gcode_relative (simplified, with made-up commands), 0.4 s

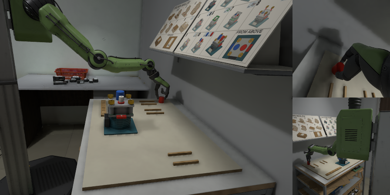R 659 -406 866, 0 0 -100, 82 -58 -1, 17, tips 15 24 124, 16 67 125, 7 44 68, -10 41 59. Base. Camera -72 -1195 1193, 58 76 -30, 80 -59 7

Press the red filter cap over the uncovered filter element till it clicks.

G91 G1 X-0.9 Y0.5 Z26.6 A-1.0 B-0.9 C0.0 S1.7
M100 (middle) 0.0 0.0 -3.4
M100 (ring) 0.0 1.1 -2.1
